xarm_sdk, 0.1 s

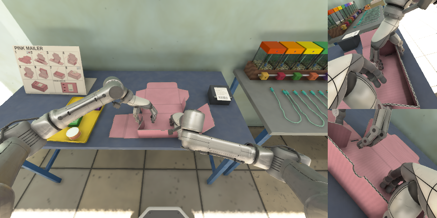R 529 -62 19, -3 -1 -100, 96 29 -3, 75, tips 11 4 134, 25 97 135, 6 93 135, -11 92 131. L 553 91 70, -24 -7 -97, -25 97 -1, 49, tips 13 -19 134, 25 -84 136, 6 -83 135, -11 -84 131. Base. Head 0 48. Camera 131 1 630, 67 0 -74, 0 -100 0
right.set_servo_cartesian([529.0, -61.9, 19.5, -178.2, -0.1, 106.6])
right.set_gripper_position(613)
right.move_thumb(11.0, 4.3, 133.9)
right.move_index(25.0, 97.2, 135.5)
right.move_middle(6.0, 93.4, 134.6)
right.move_ring(-11.1, 92.2, 131.3)
left.set_servo_cartesian([553.0, 90.9, 70.5, -179.5, -14.2, -165.7])
left.set_gripper_position(399)
left.move_thumb(13.3, -18.7, 134.2)
left.move_index(24.5, -83.8, 135.8)
left.move_middle(6.5, -83.4, 135.4)
left.move_ring(-11.1, -84.0, 131.3)
base.move(0.0, 0.0, 0.0)
head.move(0.0, 47.9)

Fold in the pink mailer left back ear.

right.set_servo_cartesian([528.0, -63.1, 10.2, -176.1, 0.2, 106.5])
right.set_gripper_position(612)
right.move_thumb(11.2, 4.7, 134.0)
right.move_index(25.1, 97.3, 136.3)
right.move_middle(6.1, 93.5, 135.6)
right.move_ring(-11.2, 91.9, 131.3)
left.set_servo_cartesian([570.7, 111.4, 94.7, -178.0, -14.6, -169.6])
left.set_gripper_position(324)
left.move_thumb(14.3, -23.7, 134.2)
left.move_index(24.5, -77.8, 135.8)
left.move_middle(6.5, -78.4, 135.4)
left.move_ring(-11.1, -79.0, 131.3)
head.move(0.2, 47.9)
